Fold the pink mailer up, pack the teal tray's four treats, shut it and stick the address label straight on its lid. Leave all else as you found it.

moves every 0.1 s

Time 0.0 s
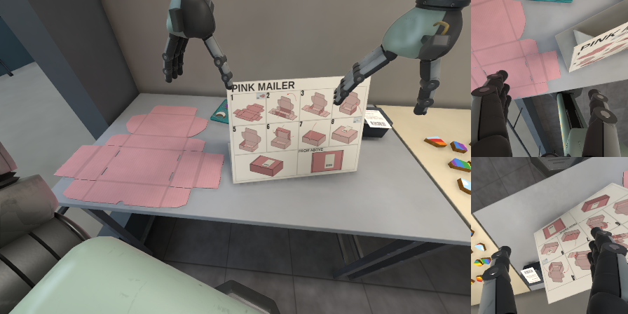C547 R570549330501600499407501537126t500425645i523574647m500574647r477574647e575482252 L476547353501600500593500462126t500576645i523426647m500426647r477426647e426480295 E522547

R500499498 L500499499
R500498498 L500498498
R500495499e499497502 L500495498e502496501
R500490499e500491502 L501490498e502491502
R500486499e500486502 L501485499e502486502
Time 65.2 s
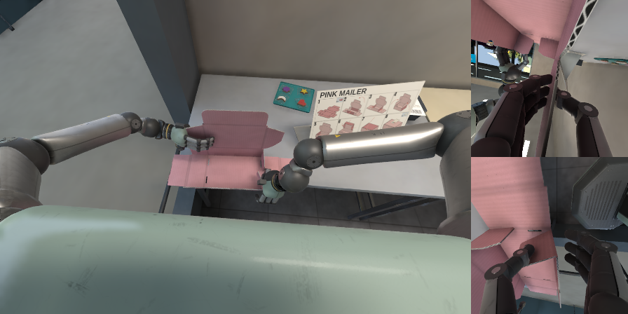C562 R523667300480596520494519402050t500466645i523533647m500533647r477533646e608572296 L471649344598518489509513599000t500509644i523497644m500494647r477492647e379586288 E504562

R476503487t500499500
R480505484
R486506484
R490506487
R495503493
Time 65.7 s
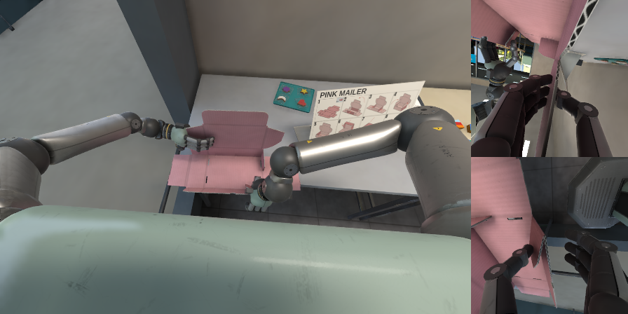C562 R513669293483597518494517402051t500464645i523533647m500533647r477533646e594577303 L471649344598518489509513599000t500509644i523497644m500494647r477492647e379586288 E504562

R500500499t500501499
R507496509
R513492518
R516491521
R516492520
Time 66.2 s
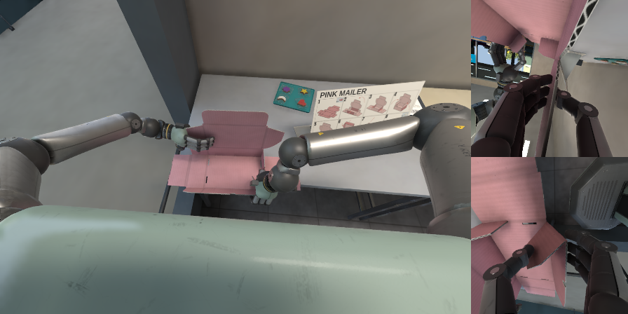C562 R518667299483597518494517402050t500465645i523533647m500533647r477533646e600573301 L471649344598518489509513599000t500509644i523497644m500494647r477492647e379586288 E504562

R516493518
R515493517
R509496511
Rr500498500
Rm500499500
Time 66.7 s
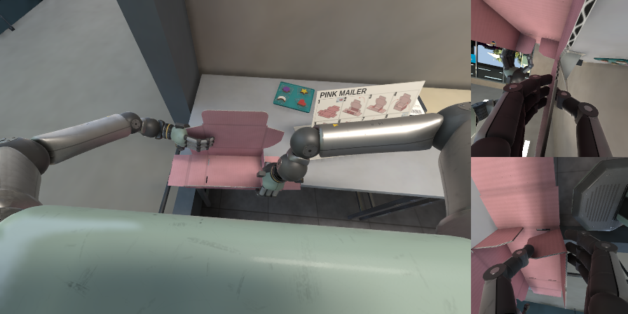C562 R524664305483597518494517402051t500465645i523533647m500534647r477534647e606570298 L471649344598518489509513599000t500509644i523497644m500494647r477492647e379586288 E504562

R500499500
R504499499499499501500t500497501i500503500m500502500r500501500e507495497
R519499495498499508500t500494501i500506500m500506500r500505500e536489472
R534498491498499514500t500491500i500509500m500509500r500510500e562488443
R541498489498499517500t500489500i500511500m500511500r500512500 L497516495
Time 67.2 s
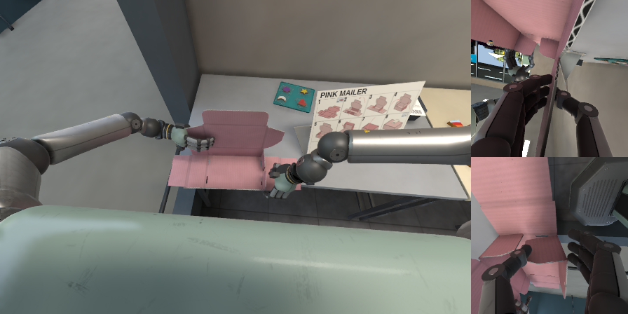C562 R531664303473595516494514401060t500461645i523538647m500538647r477538647e620566286 L471649344598518489509513599000t500509644i523497644m500494647r477492647e379586288 E504562

R543499488498499518500t500488500i500512500m500512500r500512500
R542500490498499519500t500487500i500512500m500512500r500511500
R540501491499498519500t500487500i500512500m500512500r500511500
R540501491499498518500t500487500i500512500m500512500r500512500
R539501491499498518500t500490500
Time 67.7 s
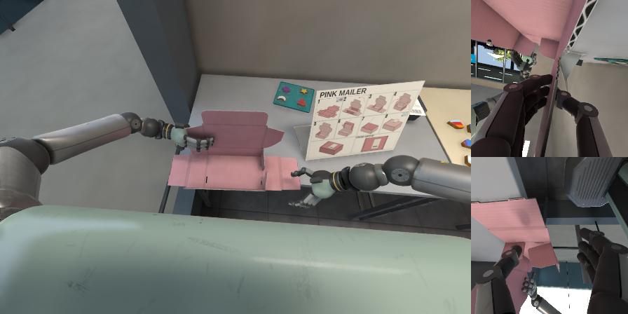C562 R552663298443581512492509401094t500444645i523556647m500556647r477555647e640560250 L471648344598518489509513599000t500509644i523497644m500494647r477491647e378586289 E504562

R540501491498498518500
R537501491498499517500
R522500494499499510500
R507500497500500504500
hold
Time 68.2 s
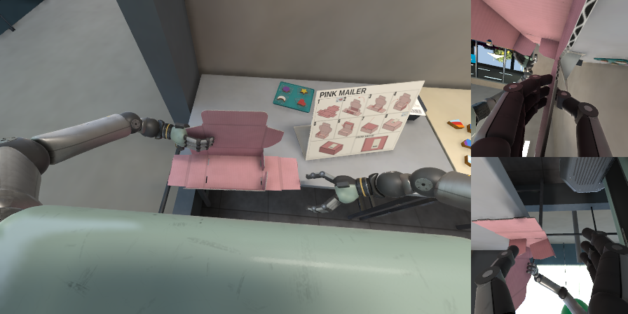C562 R567664295426566509492505400104t500438645i523560647m500560647r477560647e642558240 L471648344598518489509513599000t500509644i523497644m500494647r477491647e378586289 E504562

hold
hold
hold
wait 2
R506518490500499503500t500496500i500504500m500504500r500504500
R512537481500499506500t500493500i500508500m500508500r500507500
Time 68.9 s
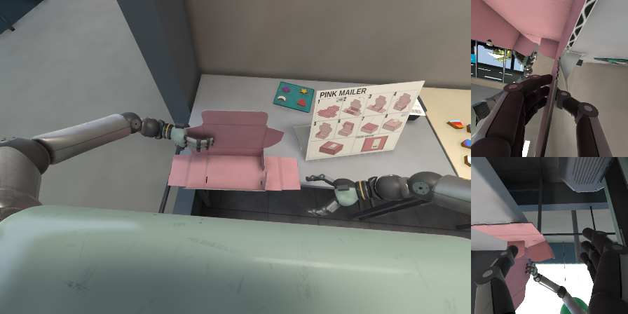C562 R569669292424564508493504400108t500436645i523562647m500562647r477562647e642559241 L471648344598518489509513599000t500509644i523497644m500494647r477491647e379586289 E504562

R509544482500500507500t500492500i500510499m500511499r500510499
R501541489500500506500t500490499i500508500m500510499r500510499e492523521
R491534494500500504500i500507500r500507500e490524523 L497516497
R483525497500500502500r500504500 L497516499
R476513497t500497500
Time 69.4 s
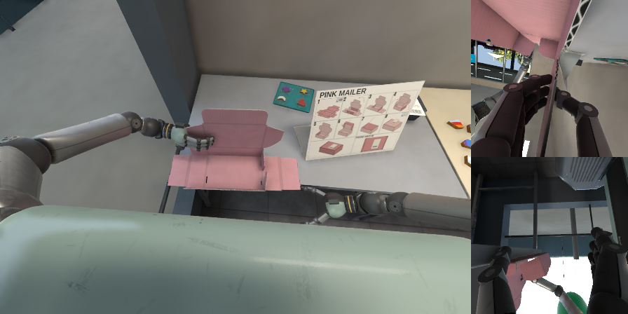C562 R565687287418557508493504400126t500425645i523574647m500574646r477574646e637571251 L471649345598518489509513599000t500509643i523496644m500494647r477492647e379586289 E504562

R474500497 L497516497
R481484498
R491472498
R495465499
R493465499500500499500
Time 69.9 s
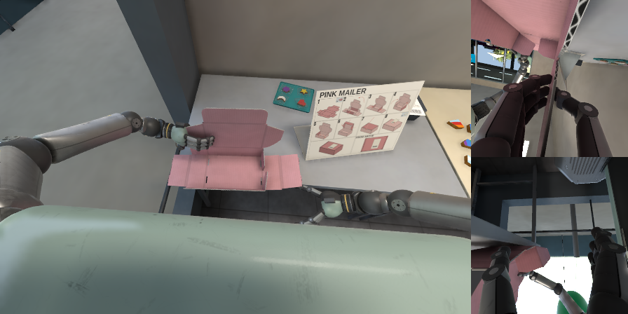C562 R558675286419558509492504400126t500424645i523574647m500574646r477574646e639567247 L471649345598518489509513599000t500509643i523496644m500494647r477492647e379586289 E504562

R490467500500500498500
R487469501500500497500
R488476502
R493486503500499498500
R504507507
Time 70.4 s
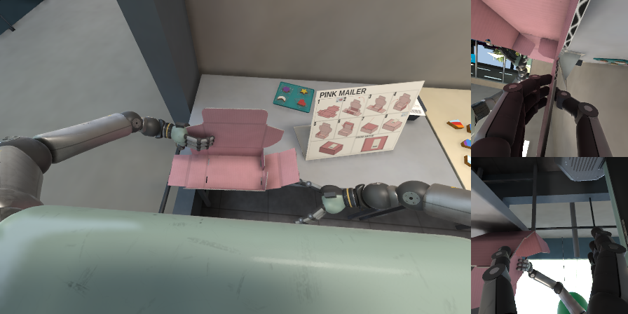C562 R554664287421561508493504400126t500425645i523574647m500574646r477574646e642560241 L471649345598518489509513599000t500509643i523496644m500494647r477492647e379586290 E504562

R512523514
R510521527501501499500
R503509540502502498500
R496497541502503498500e495503521
R492489535503504497500
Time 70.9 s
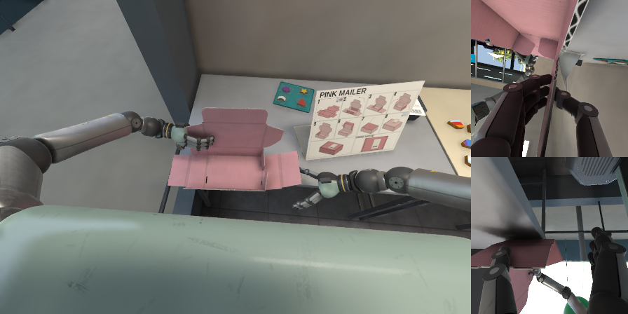C562 R556669304423563512490506401126t500425645i523574647m500574646r477574646e639565251 L471649345598518489509513599000t500509643i523496644m500494647r477492647e379586289 E504562

R484481522504505494500
R475476509505505492500
R469478503507505491500
R466484501508505490500
R464490501508505489500
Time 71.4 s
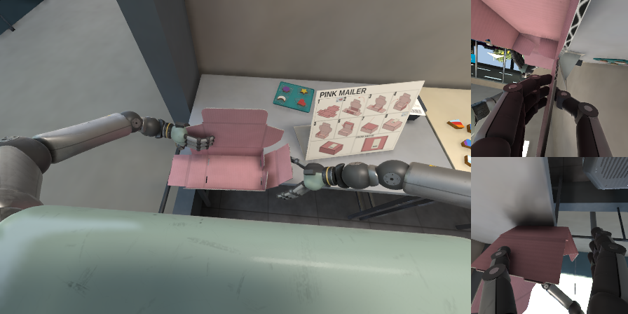C562 R542660309436572527482520404126t500424645i523574647m500574646r477574646e639563252 L471649345598518489509513599000t500509643i523496644m500494647r477492647e379586290 E504562

R463495502509505488500
R462500502509506487500e485518532
R464504502507506488500e481521536
R477503501504504493500t500501500e485515525
hold
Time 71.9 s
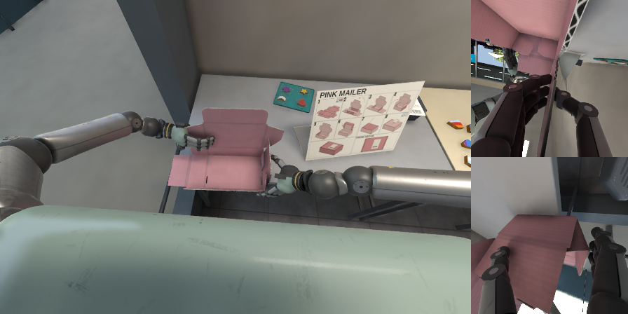C562 R527660310452577541478535409126t500423644i523574647m500574646r477574646e632571266 L471649345598518489509513599000t500509643i523496644m500494647r477492647e380586289 E504562

hold
Rt500502501
hold
hold
R498501501500499496500t500505500i500496499m500495500r500496500
R497500501500498493500t500508500i500493499m500492500r500492500
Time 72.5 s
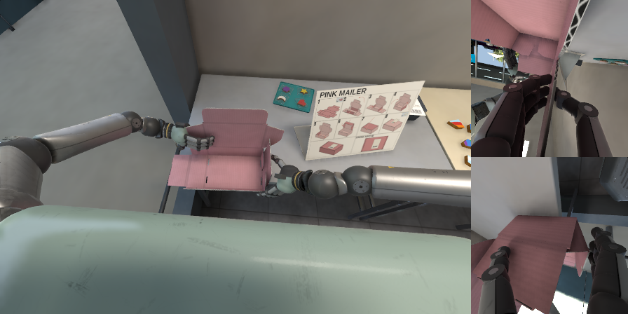C562 R527660310453578541480536409126t500425645i523573647m500573646r477573647e631572267 L471649345598518489509513599000t500509643i523496644m500494647r477492647e379586289 E504562

R496499502500498493500t500511500i500490499m500489500r500490500
R496499503500498493500t500512500i500490500m500490500r500502500
R496500502500498493500t500510500i500490500m500489500
R496500503501498492500t500509500i500489500m500500501
R496500503501497492500t500507500i500494500
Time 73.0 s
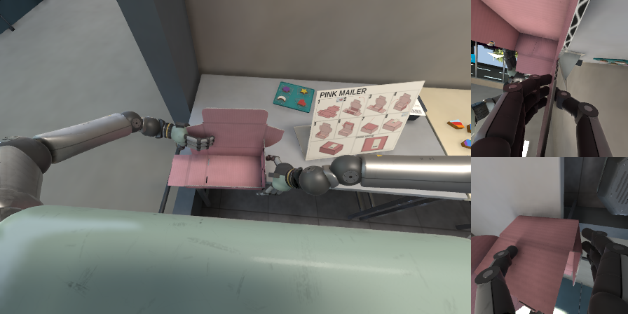C562 R526660311463584540488539409106t500438645i523557646m500561646r477573646e626572276 L471649345598518489509513599000t500509643i523496644m500494647r477492647e379586289 E504562

R496500504501497493500t500507500i500494500
R495500503501497493500t500507500
R494501503500496492500t500498501i500499500r500498501
R492501504499494491500t500499502i500498501m500496501r500496502
R491501505497491489500t500501502i500498501m500495501r500495502
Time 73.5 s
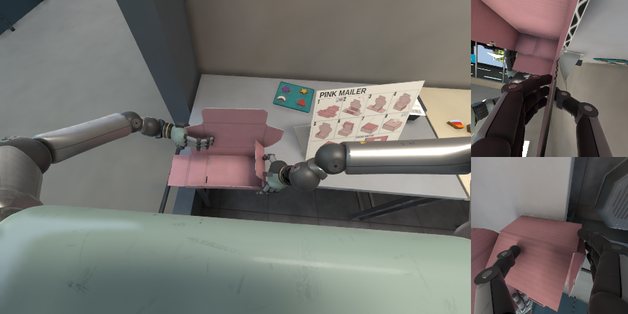C562 R524660312472588539499541409107t500440645i523553646m500565647r477572647e618571287 L471649345598518489509513599000t500509643i523496644m500494647r477492647e379586289 E504562

R491502506496490487500
R491503506496490486500t500504501i500497500m500494501r500497500
R491505505495491486500
R492507504493492486500t500503500
R495509503490495488500t500503500r500499500
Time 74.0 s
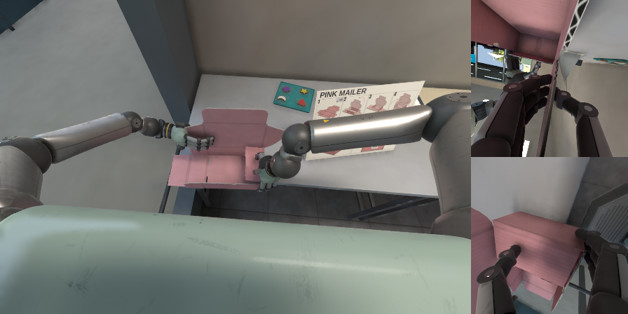C562 R521662314488595529523531408104t500442646i523549647m500564647r477567648e599567304 L471649345598518489509513599000t500509643i523496644m500494647r477492647e379586289 E504562

R497509502487498490500t500503500i500499500m500494501
R499509501484500494500t500503500i500498500r500499500
R501509501482501498500r500499500
R502510501481503500500t500503500i500498500m500495500r500498500e496500502
R503510501481505501500t500504500i500498500m500495500
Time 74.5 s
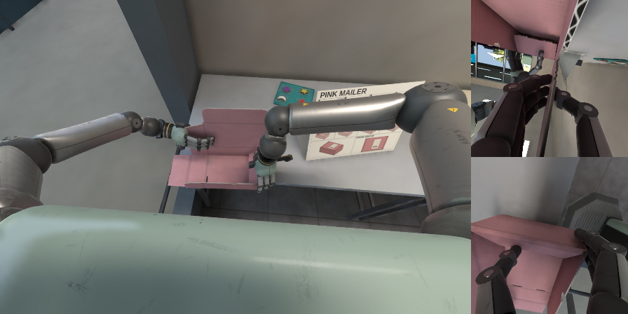C562 R520666315497600502524503403099t500443646i523548647m500560647r477565648e590567308 L471649345598518489509513599000t500509643i523496644m500494647r477492647e379586289 E504562

R504508501483508500500
R505507501485510500500t500504500i500498500m500496500r500499500
R504505500490507500500t500504500r500498499
Rm500496500
Rt500505501i500498500
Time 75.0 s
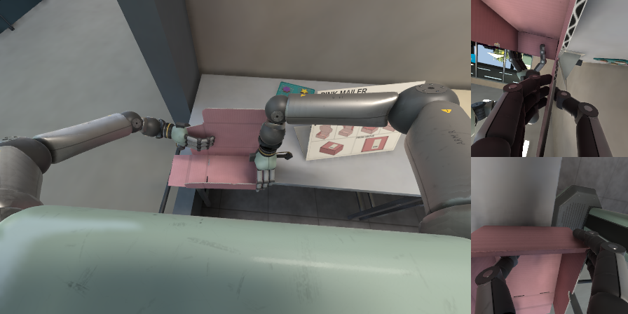C562 R521668315495598483514484402095t500445645i523545647m500558647r477562647e589568308 L471649345598518489509513599000t500509643i523496644m500494647r477492647e380586289 E504562

Ri500497500m500495501r500499500
R503503499499500499500t500505500r500499500
R505503498500496498500t500502500i500503500m500497500e496494503
R507503497501491498500t500496500i500512500m500501500e493486506
R509503497501489498500t500492500i500517500m500504500r500500499e494488505
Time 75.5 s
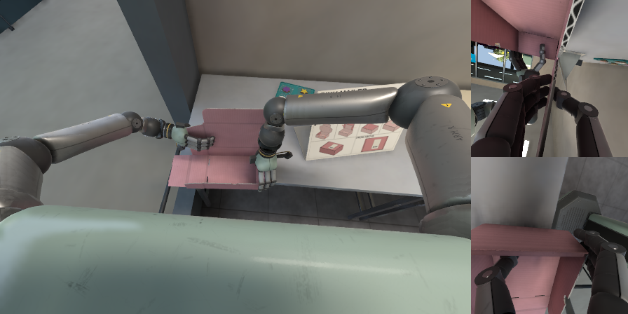C562 R523669314499599485524486404097t500443645i523550647m500558647r477561647e587565310 L471649345598518489509513599000t500509643i523496644m500494647r477492647e380586289 E504562

R509502497502488497500t500492500i500515500m500505500
R509502497502488497500t500493499
R509503498502489498500t500495499
R508503499502489498500t500496499
R508502500502489498500t500498500
